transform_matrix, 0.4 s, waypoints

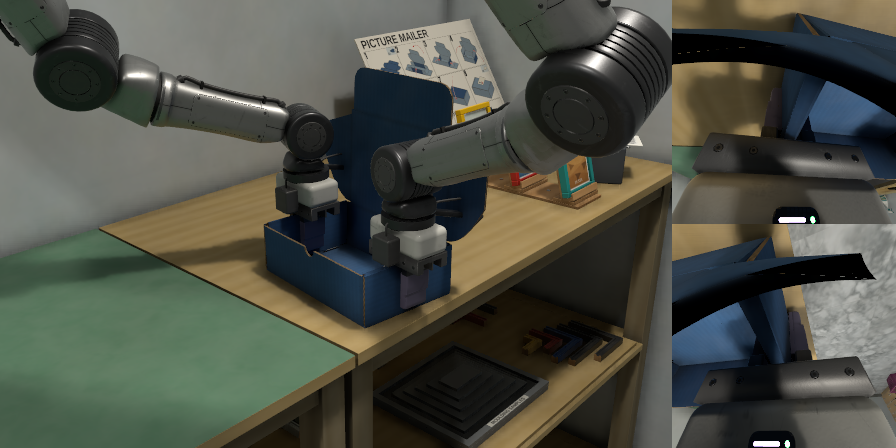R 283 -264 25, 0 0 -100, -59 -81 -1, 16. L 415 -84 31, 0 0 -100, -59 -81 0, 9. Base. Camera -616 -434 488, 89 26 -37, 28 -96 -2
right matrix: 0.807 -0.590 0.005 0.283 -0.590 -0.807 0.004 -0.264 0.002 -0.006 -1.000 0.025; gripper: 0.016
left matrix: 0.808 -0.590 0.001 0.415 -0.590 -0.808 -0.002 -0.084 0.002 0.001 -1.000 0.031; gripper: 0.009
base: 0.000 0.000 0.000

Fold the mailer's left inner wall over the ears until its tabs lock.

right matrix: 0.806 -0.591 0.001 0.281 -0.591 -0.806 0.001 -0.264 0.000 -0.002 -1.000 0.021
left matrix: 0.808 -0.590 -0.006 0.415 -0.590 -0.808 -0.002 -0.083 -0.003 0.005 -1.000 0.029; gripper: 0.007
